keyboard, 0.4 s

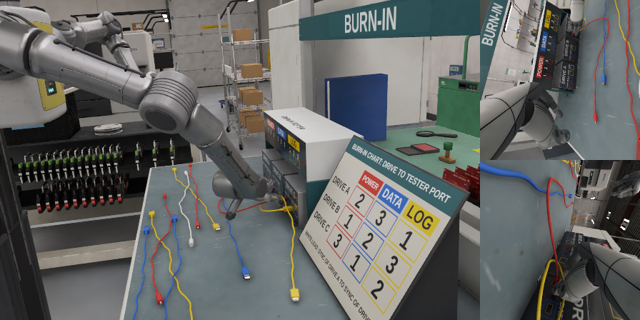R 86 476 1200, 85 48 22, -23 -5 97, 0, tips 16 38 135, 18 59 137, 7 48 67, -11 47 60. L -197 312 1610, 27 82 51, -88 0 47, 15, tips 15 -29 134, 16 -72 135, 7 -47 80, -11 -43 71. Base. Camera 523, -2 28 96, 100 7 0

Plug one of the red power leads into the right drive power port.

R> d2 r1 s1 thumb 0 1 -1 index 0 -1 -1 L> x1
